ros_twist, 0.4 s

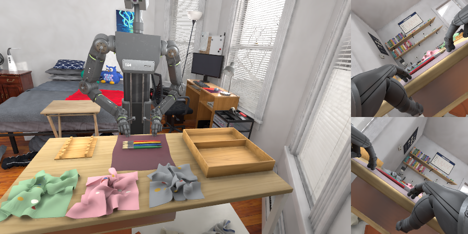R 322 -72 -13, 64 18 -75, 76 0 65, 61, tips 12 3 105, 20 76 105, 5 78 105, -8 34 55, -17 33 50. L 329 78 -13, 64 -17 -75, -76 0 -65, 61, tips 13 -3 105, 20 -76 106, 5 -78 105, -8 -34 56, -18 -32 50. Base. Camera 1273 -71 499, -89 26 -37, 25 96 8

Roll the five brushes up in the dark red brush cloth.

right_twist: {linear: {x: 0.001, y: 0.000, z: -0.001}, angular: {x: 0.00, y: 0.00, z: 0.00}}
right_gripper: {position: 0.059}
right_thumb: {thumb_x: 0.000, thumb_y: 0.000, thumb_z: 0.000}
right_index: {index_x: 0.000, index_y: 0.000, index_z: 0.000}
right_middle: {middle_x: -0.001, middle_y: -0.004, middle_z: -0.001}
right_ring: {ring_x: 0.000, ring_y: 0.000, ring_z: 0.000}
right_little: {little_x: 0.000, little_y: 0.000, little_z: 0.000}
left_twist: {linear: {x: -0.001, y: 0.001, z: -0.003}, angular: {x: 0.00, y: 0.00, z: 0.00}}
left_gripper: {position: 0.060}
left_thumb: {thumb_x: 0.000, thumb_y: 0.000, thumb_z: 0.000}
left_index: {index_x: 0.000, index_y: 0.000, index_z: 0.000}
left_middle: {middle_x: 0.000, middle_y: 0.002, middle_z: 0.000}
left_ring: {ring_x: 0.000, ring_y: 0.000, ring_z: 0.000}
left_little: {little_x: 0.000, little_y: 0.000, little_z: 0.000}
cmd_vel: {linear: {x: 0.000, y: 0.000}, angular: {z: 0.000}}
